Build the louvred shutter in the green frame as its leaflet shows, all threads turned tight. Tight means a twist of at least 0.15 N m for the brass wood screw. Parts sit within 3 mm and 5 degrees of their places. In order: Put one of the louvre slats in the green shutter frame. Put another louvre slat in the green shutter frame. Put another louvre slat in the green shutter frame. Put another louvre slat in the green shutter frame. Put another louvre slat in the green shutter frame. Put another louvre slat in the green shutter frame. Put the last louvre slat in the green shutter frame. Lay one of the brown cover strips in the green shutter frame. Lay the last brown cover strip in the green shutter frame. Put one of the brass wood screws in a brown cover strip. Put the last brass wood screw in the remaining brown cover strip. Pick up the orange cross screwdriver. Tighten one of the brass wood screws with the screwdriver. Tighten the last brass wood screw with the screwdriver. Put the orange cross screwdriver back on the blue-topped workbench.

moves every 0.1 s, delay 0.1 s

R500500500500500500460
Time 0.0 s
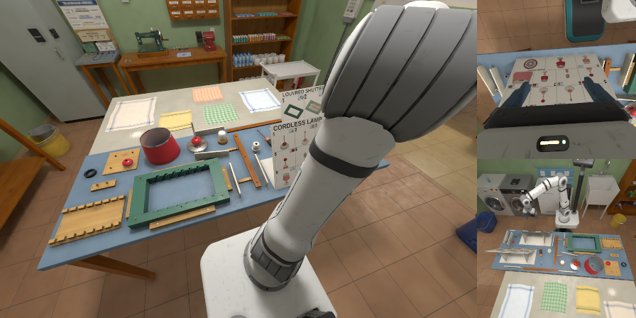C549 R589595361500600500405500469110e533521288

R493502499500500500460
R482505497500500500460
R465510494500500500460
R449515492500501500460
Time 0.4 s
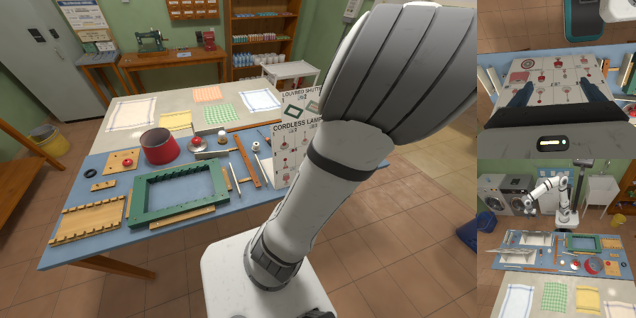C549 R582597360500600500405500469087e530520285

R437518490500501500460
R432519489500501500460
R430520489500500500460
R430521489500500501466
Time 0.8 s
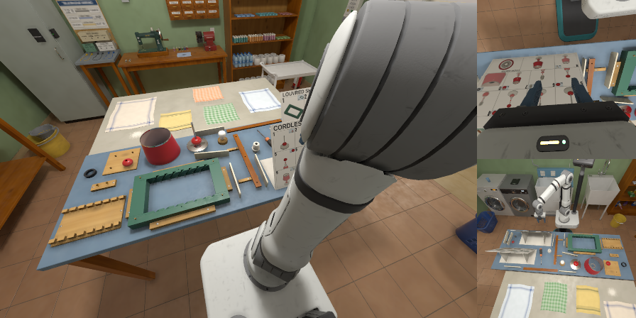C549 R556605356501600500405501470051e522519273

R430521489500501501500
R430521489
R430520489
R430520490
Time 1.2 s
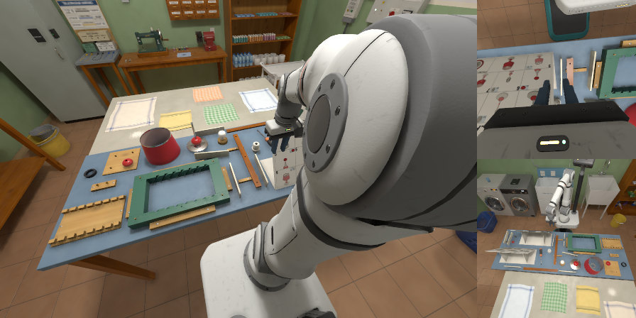C549 R527614352501600500404501471026e522519266

R431521490500501501500
R434521490
R446523492
R463526495
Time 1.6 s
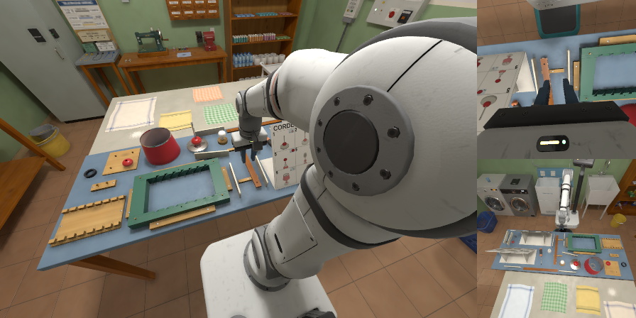C549 R502622348501600500404501472026e524519269

R480527498
R491524499
R497517500
R499509500
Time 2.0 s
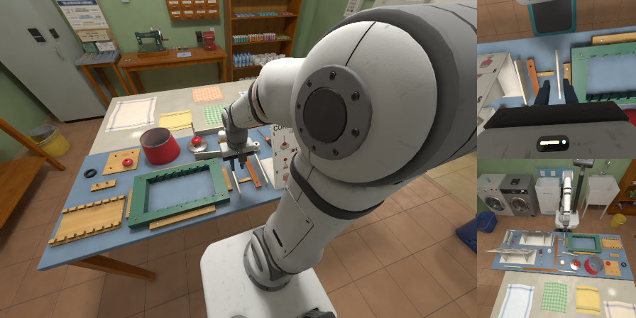C549 R496632347501600500404500472026e522519275

hold
hold
hold
R499511501
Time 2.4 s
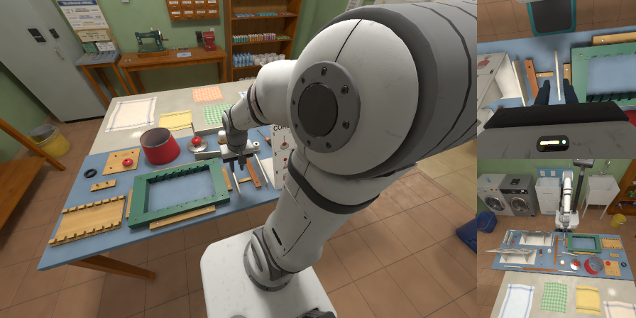C549 R496633347500600500404500472026e521519276

R498524502
R497537503500501500500
R497542503501501501500
R499537501
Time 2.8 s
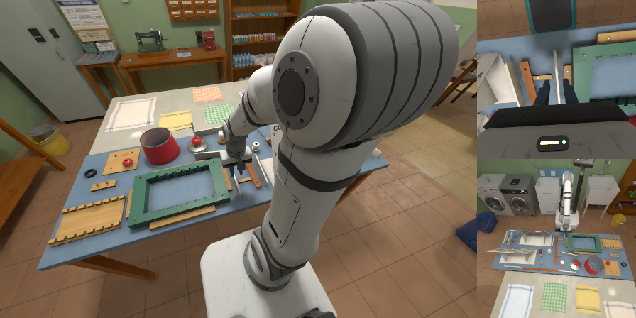C549 R495646348500600500404500473026e517520287

R500526501
R500513500
R500506500
hold
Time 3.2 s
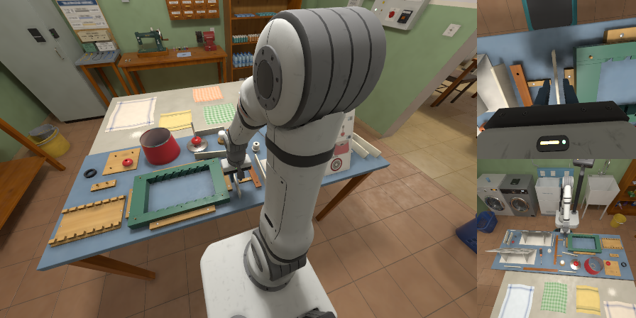C549 R495653348500600500404500473026e515521293

hold
hold
R500510501500500499500
R500521503499500499500
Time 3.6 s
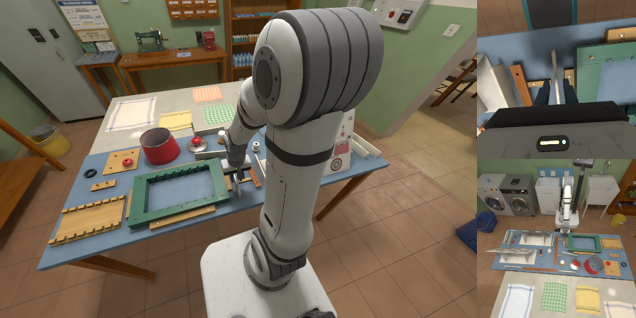C548 R495654348500600501404500473026e514521295

R499526503
R500522502
R500513499
hold
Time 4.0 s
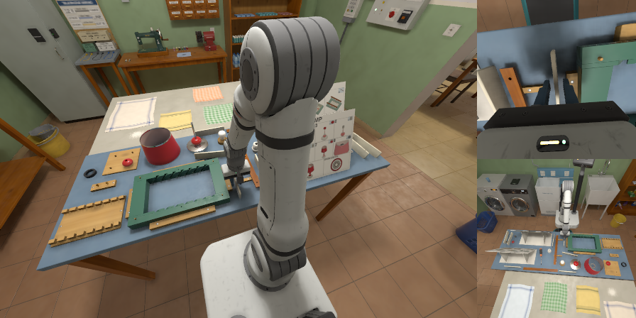C549 R495663349500600499404500473026e511524304

hold
R500499500500500500474
hold
hold
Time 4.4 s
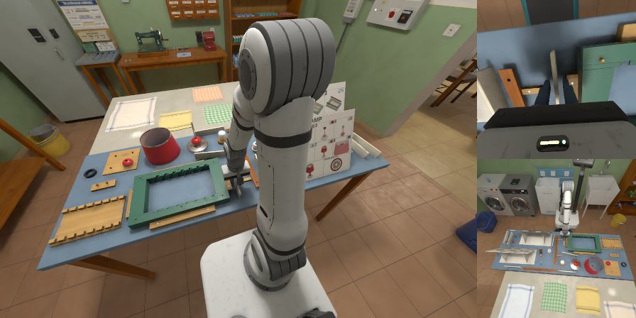C549 R495663349500600499404500473015e511524304

hold
hold
hold
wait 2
R500488500
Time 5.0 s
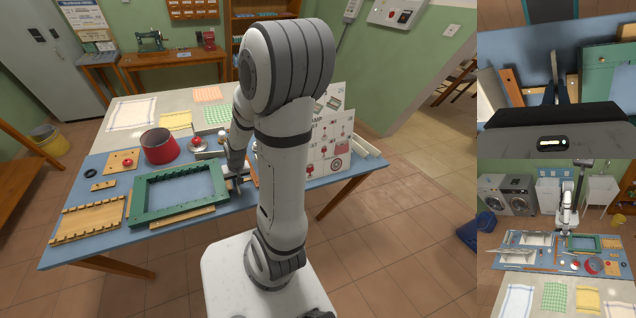C549 R495663349500600499404500473006e511524304

R500473500
R496454499500500501500
R489443497499500504500
R466449493495499511500
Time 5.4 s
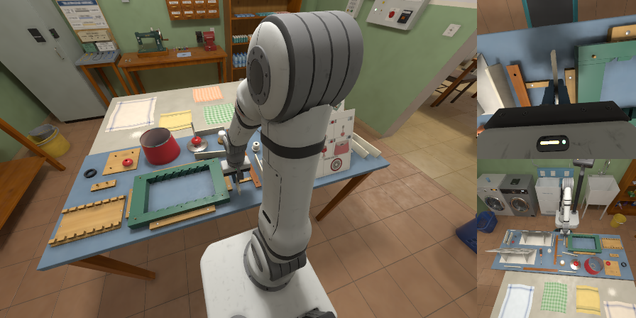C549 R494650349499600500404499473006e516520289

R443465489491498519500
R425484488489498524500
R419496487489498527500
R418501485489499528500
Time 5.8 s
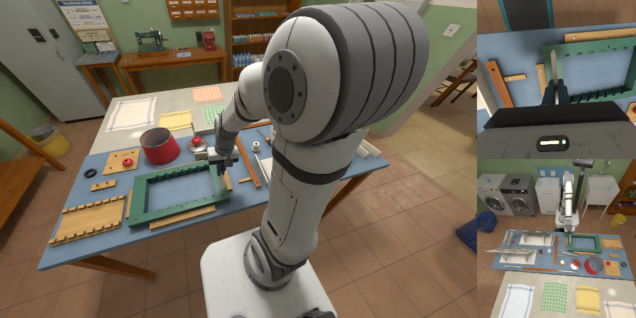C549 R471638345475596489408472472006e515520289

R420502486489499528500
R427504487490499525500
R436508488492499521500
R450512489495500515500
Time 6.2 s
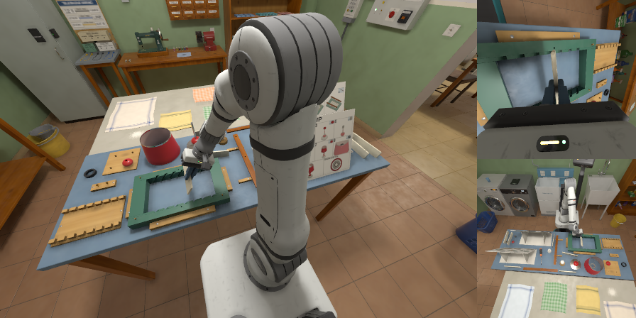C549 R440639339444579475424439477006e505524301

R462515490497500509500
R471519490499500505500
R475522490499500503500
R479521492
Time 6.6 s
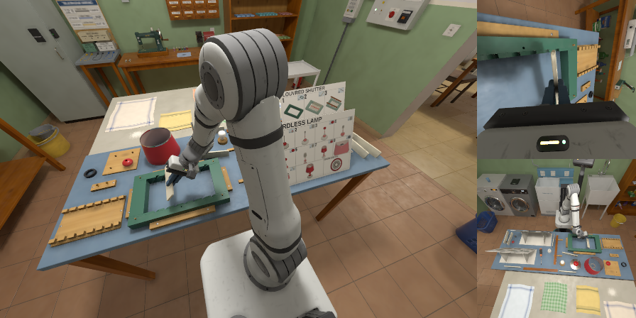C549 R425646335435571472432430479006e495529308

R484517494
R491510496
hold
R500501500
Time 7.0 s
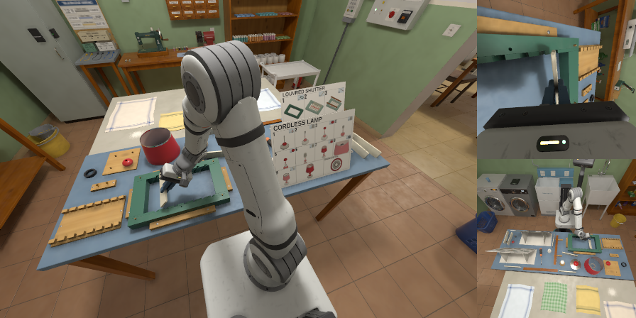C549 R420652333435571472432429479006e491532310

R500500500
hold
hold
hold
R497501499
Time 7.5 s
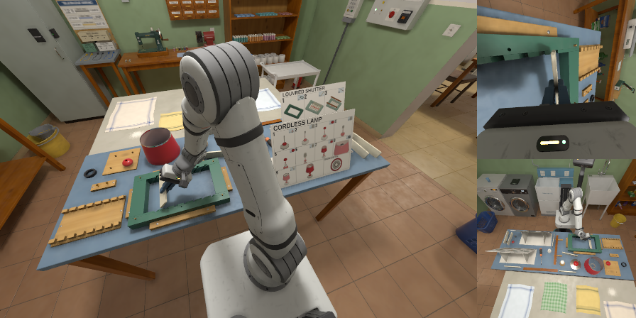C549 R420652333435571472432429479006e490532310

R494503498500501500500
R492506497
R492507497
R494506499
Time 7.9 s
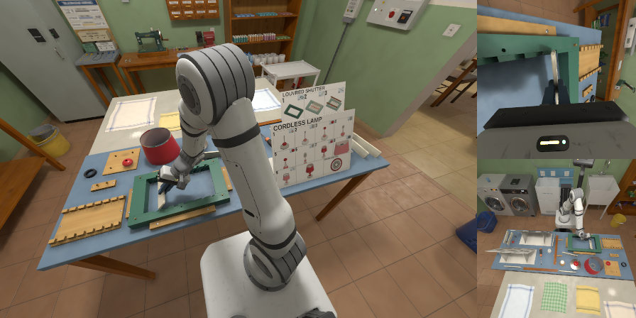C549 R417654332435571473432430480006e488533311

R496504502501500501500
R496503501502501501500
R495505498502503501500
R492508496503503501500
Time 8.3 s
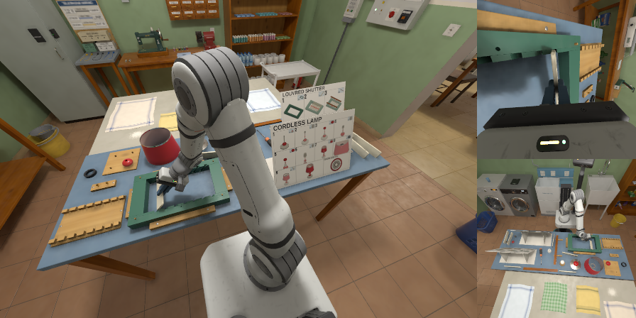C549 R415656332434571475432429480006e486534312

R491510495503503501500
R490511495
R489511495
R490511496
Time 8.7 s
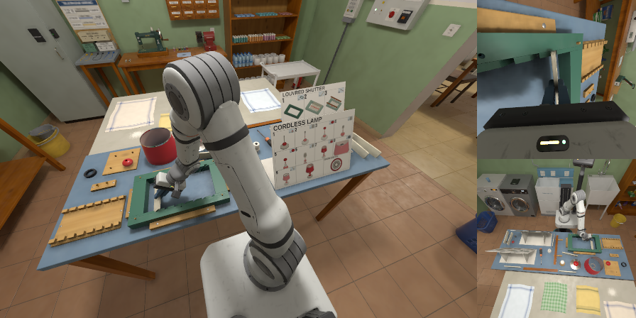C549 R411660330432571479432429480006e482536312

R492509497500500500500
R495505498
R497503499
R499501499
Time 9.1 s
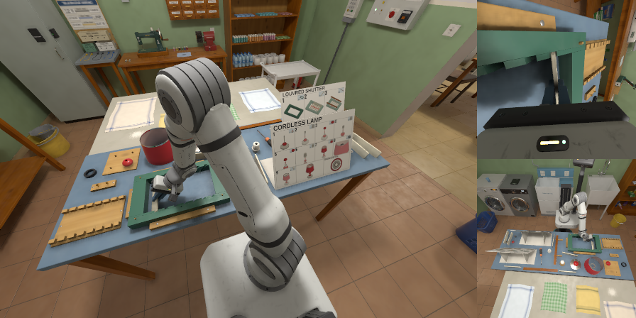C549 R408663329432571479432429480006e479538313

hold
hold
R500499500500500500516
hold
hold
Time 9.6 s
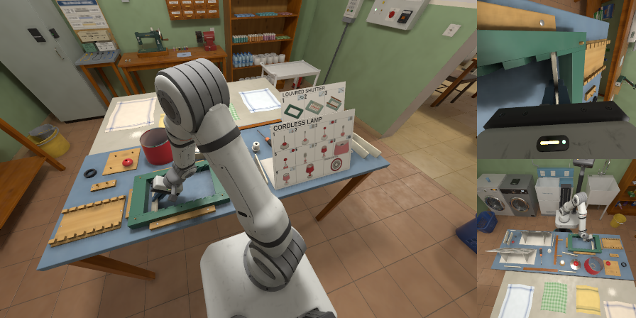C549 R408663329433571479432429480011e479538313

hold
hold
hold
R504496501
R511489503
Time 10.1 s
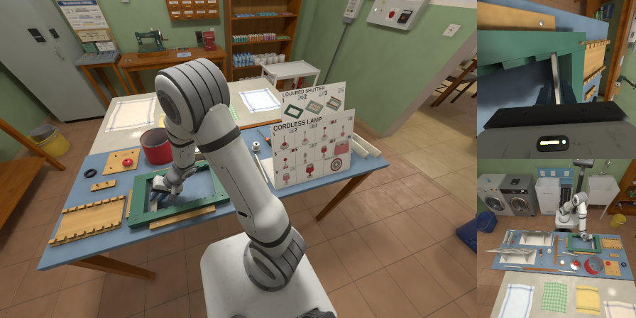C549 R409662329433571479432429480022e480537313

R521479507501500500500
R531470511502499499500
R539468521507494497504
R544471534514486494500
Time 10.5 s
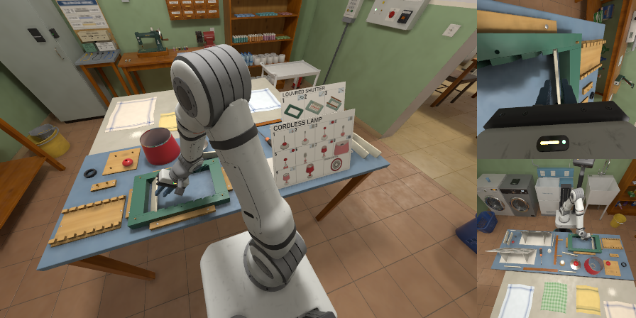C549 R420652334434572480432431475022e491530308

R545479546520479491500
R544485553523474488500
R543488556524471486500
R543488558523470486500
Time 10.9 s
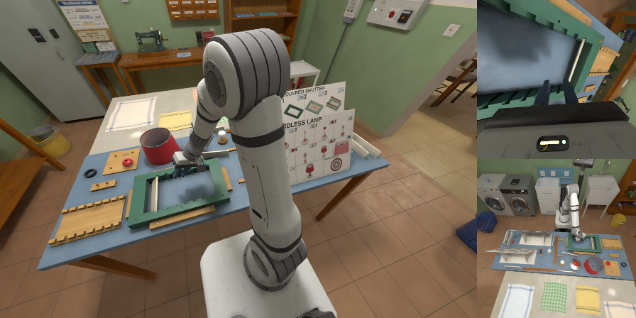C549 R438644354451586484439454435026e501527307

R543488558521468485500
R544488557519467484500
R543488557517466483500
R544488557515465483500
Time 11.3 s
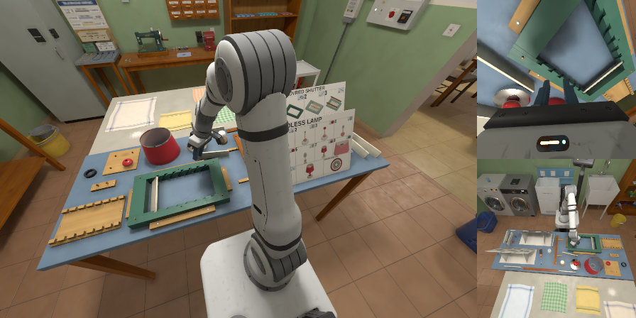C549 R455639376476597492470485406026e503529312

R540493554512467483500
R535503546508472485500
R525517534505479488500
R515529520503487493500
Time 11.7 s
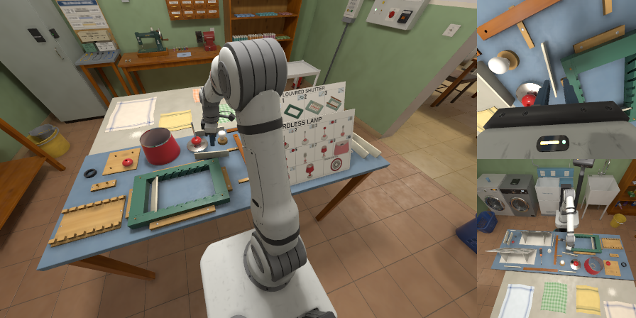C549 R469640395497600498507499400026e502533321

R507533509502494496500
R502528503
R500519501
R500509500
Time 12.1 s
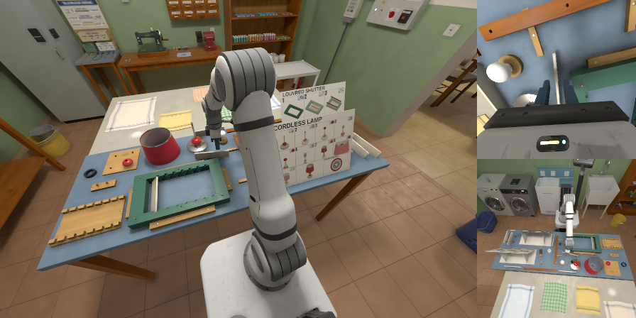C549 R471651397500600500512500401026e500537327

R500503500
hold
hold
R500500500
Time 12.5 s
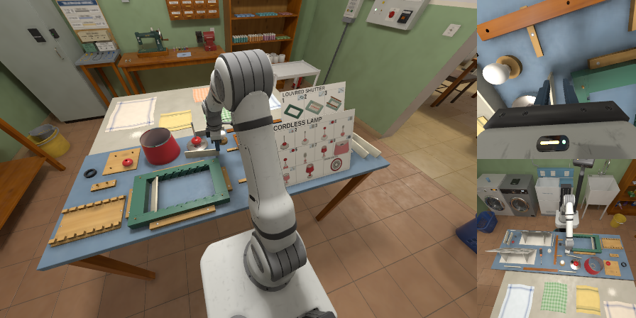C549 R471652397500600500512500401026e500538327

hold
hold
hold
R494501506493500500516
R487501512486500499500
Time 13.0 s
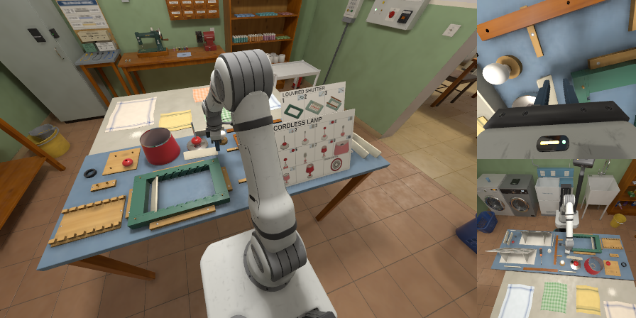C549 R471652397500600500512500401026e499539329

R481503519480501497500
R478502520477501497500
R481501517480501498500
R486501513485501499500
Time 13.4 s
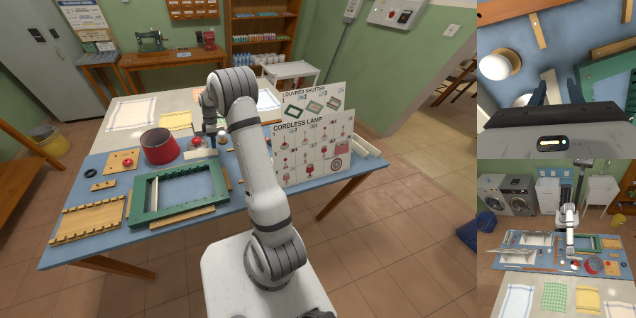C549 R463653404503596472511472405042e492556345

R493500507491500499500
R497499503
R499499501499500500500
hold
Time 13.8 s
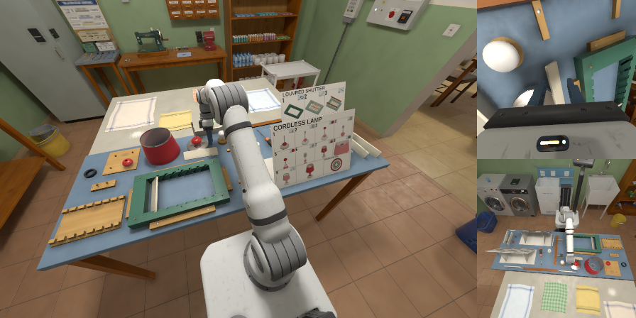C549 R461653407504592461511461408042e491563350

R500500500
hold
hold
hold
R497506500496496499500
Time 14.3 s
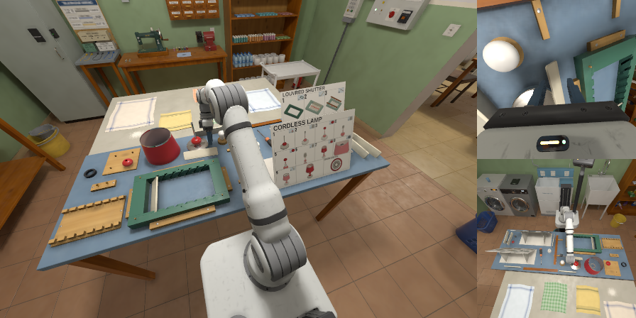C549 R461653407504592461510461408042e491563350

R495512499493492498500
R495519498492491498500
R497519495494493499500
R500518492
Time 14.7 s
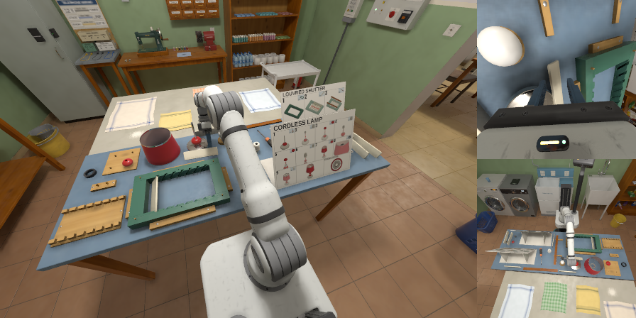C549 R459659406510588454519453414042e487571354

R501515492
R501509495
hold
R500500500500499500500
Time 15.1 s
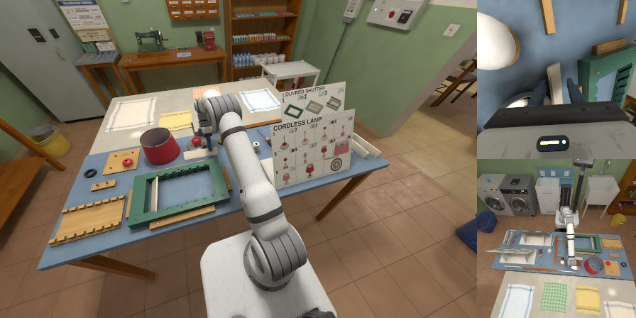C549 R459663404511588453520452415042e486572354

R500500500500499500460
R500500499500500500460
R500500500500500500460
R500499500500500500466
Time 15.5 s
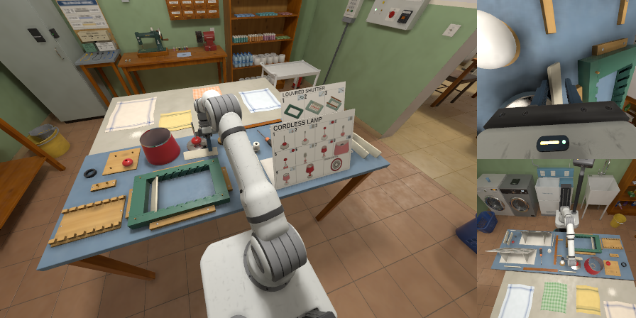C549 R459663404511588453520452415025e486572354

hold
hold
hold
hold
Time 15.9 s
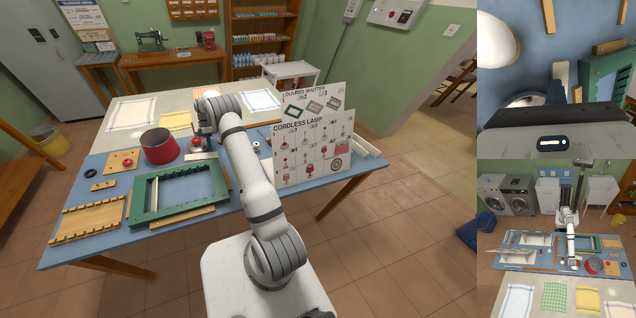C549 R459663404511588453520452415000e486572354

hold
hold
R500493500503501500540
R500487499508502501540
R501486495516503503540
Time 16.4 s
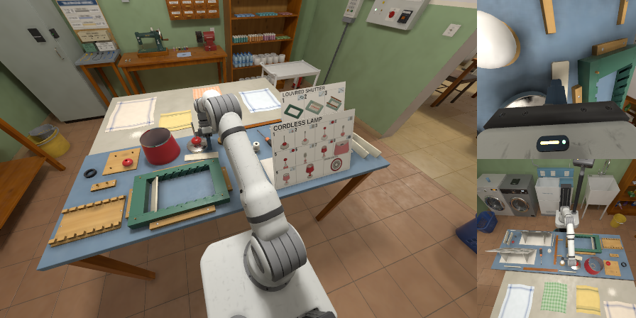C549 R459662404511589455519454413001e487568352

R502491490523504504540
R502495488526505505540
R501496488524505505536
R501498491518503504500
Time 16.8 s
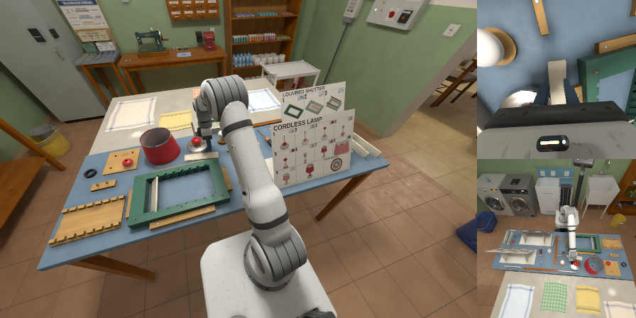C549 R460659401504599484515484403037e491548337

R500499494512502503500
R501499498507501501500
hold
R500500500
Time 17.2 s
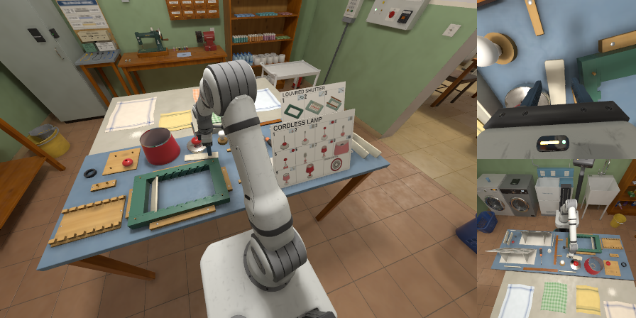C549 R460658399500600500513500401060e493543332

hold
hold
hold
R498508500
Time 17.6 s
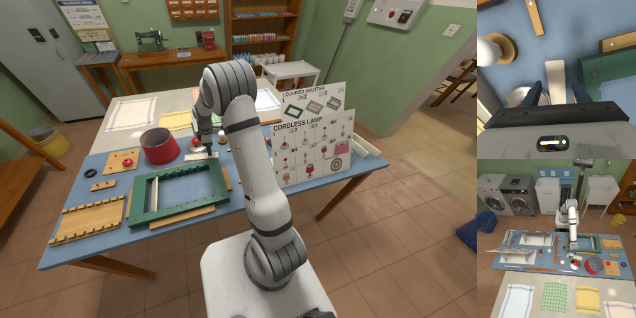C549 R460658399500600500513500401060e493543332

R496516500
R495522500500500501500
R496521500
R498518500
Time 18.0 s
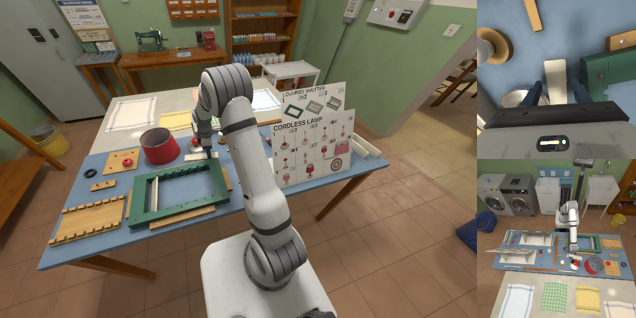C549 R458666399500600500513500401060e491547335

R499514500
R499508500
hold
hold
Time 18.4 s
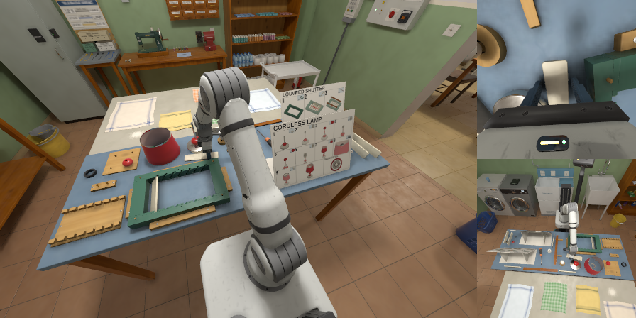C549 R458669399500600500513500401059e490548337

R500500499500500500460
R500500499500500500460
R500500500500500500460
R500500500500500500460
R500500500500500500490
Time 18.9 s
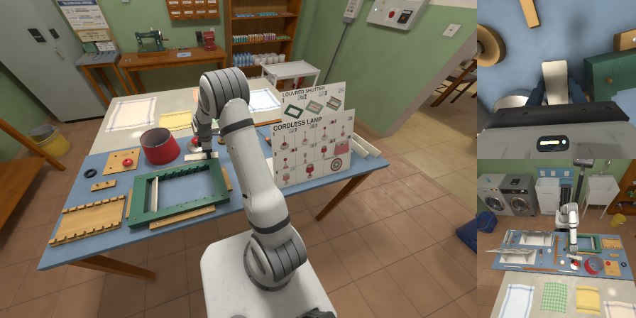C549 R458669399500600500513500401045e490548337

R500500500500500500490
R500500500500500500490
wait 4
R500490500
R500477500
R500458499
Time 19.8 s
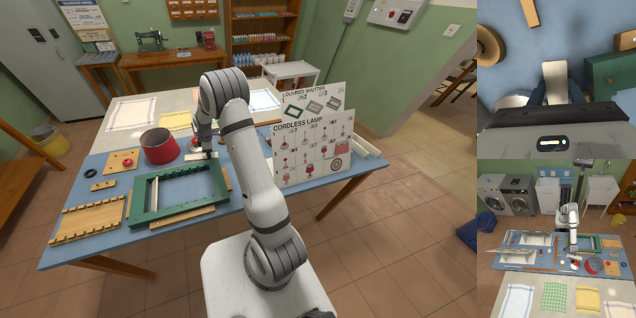C549 R458667399500600500513500401045e491546335

R499446495501502499500
R492446482502510495500
R484455466504519490500
R476471452507527485500
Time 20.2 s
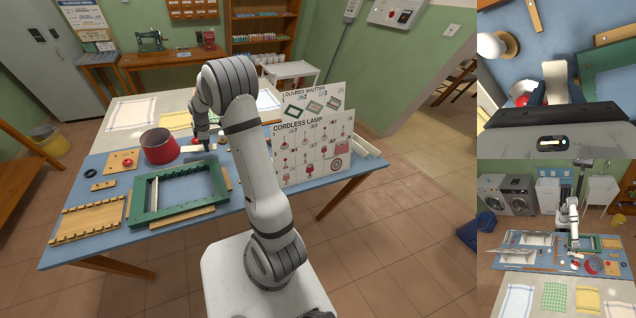C549 R456647394504600502504502400045e492537323

R472482444510531484500
R471489441512532484500
R471489441514532485500
R471489441516532485500
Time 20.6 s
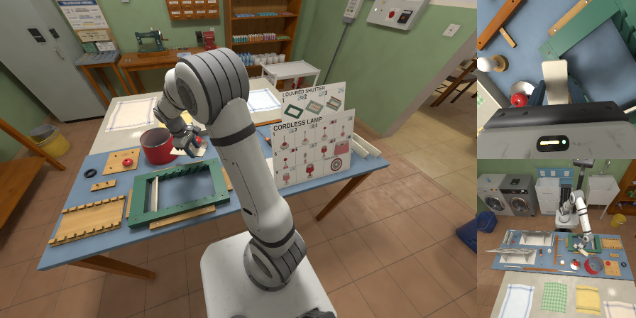C549 R445640372528595509465519408045e483534309

R471489440518531486500
R471489440520530486500
R471489442522529487500
R473493446522526489500
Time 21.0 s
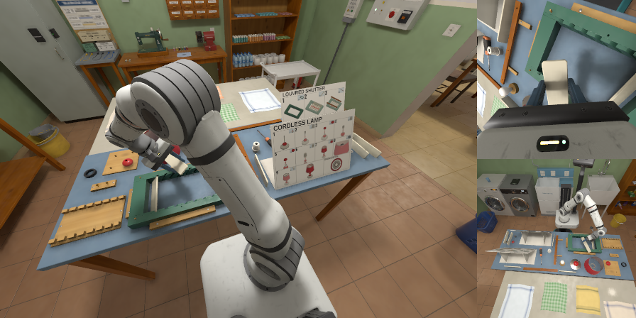C549 R433635348552584517439550438045e470537299

R476499453520521491500
R483511466514515493500
R490521480508509496500
R496524492503504498500
